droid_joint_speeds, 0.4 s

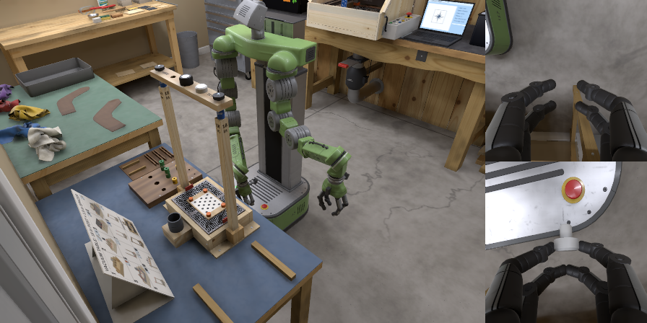R joints -56 -18 53 34 29 -83 -2, 250 91 332, -8 2 -100, 17 98 0, 28, tips 18 -21 146, 18 23 146, -18 5 140, -18 -5 141. L joints 70 -3 79 35 58 -145 -102, 240 631 661, 0 0 -100, 0 100 0, 30, tips 18 23 147, 18 -23 147, -18 -23 147, -18 23 146. Torso joints 423. Base. Camera 1130 1175 1663, -51 -62 -60, -75 66 -6

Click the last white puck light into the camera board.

[0.00, -0.02, 0.02, 0.01, 0.01, -0.02, 0.01, 0.89, 0.000, 0.000, 0.000, 0.000, 0.000, 0.000, 0.000, 0.000, 0.000, 0.000, 0.000, 0.000, 0.00, 0.00, 0.01, 0.00, 0.01, -0.01, 0.00, 0.77, 0.000, 0.000, 0.000, 0.000, 0.000, 0.000, 0.000, 0.000, 0.000, 0.000, 0.000, 0.000, 0.000, 0.000, 0.000, 0.000]
